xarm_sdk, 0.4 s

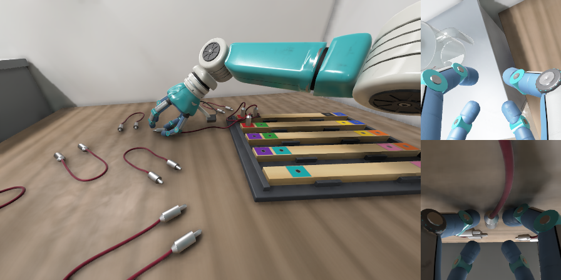R 538 108 22, -3 71 -70, -73 47 51, 33, tips 0 -23 123, 24 0 123, 0 24 124, -24 0 123. L 463 459 430, 52 23 -82, 51 -85 8, 35, tips 0 24 123, 24 0 123, 0 -24 123, -24 0 123. Base. Head -3 32. Camera 167 -5 199, 85 -4 -52, -5 -100 0
right.set_servo_cartesian([538.4, 108.4, 22.5, 144.2, 30.1, -142.6])
right.set_gripper_position(224)
right.move_thumb(0.0, -22.7, 122.7)
right.move_index(23.5, 0.0, 122.8)
right.move_middle(0.0, 23.9, 123.7)
right.move_ring(-24.3, 0.0, 123.3)
left.set_servo_cartesian([463.0, 459.0, 429.5, 174.2, -34.1, 34.3])
left.set_gripper_position(239)
left.move_thumb(0.0, 24.3, 123.4)
left.move_index(24.4, 0.0, 123.1)
left.move_middle(0.0, -24.5, 123.2)
left.move_ring(-24.4, 0.0, 123.5)
base.move(0.0, 0.0, 0.0)
head.move(-3.0, 31.5)

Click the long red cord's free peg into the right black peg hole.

right.set_servo_cartesian([537.8, 109.7, 17.1, 144.2, 30.0, -142.6])
right.set_gripper_position(0)
right.move_thumb(0.0, -8.0, 119.7)
right.move_index(5.3, 0.0, 117.9)
right.move_middle(0.0, 3.6, 117.3)
right.move_ring(-5.5, 0.0, 117.8)
left.set_servo_cartesian([463.2, 459.2, 429.4, 174.2, -34.1, 34.3])
left.set_gripper_position(236)
left.move_thumb(0.0, 24.5, 123.3)
left.move_index(24.9, 0.0, 123.2)
left.move_middle(0.0, -24.5, 123.8)
left.move_ring(-24.3, 0.0, 123.5)
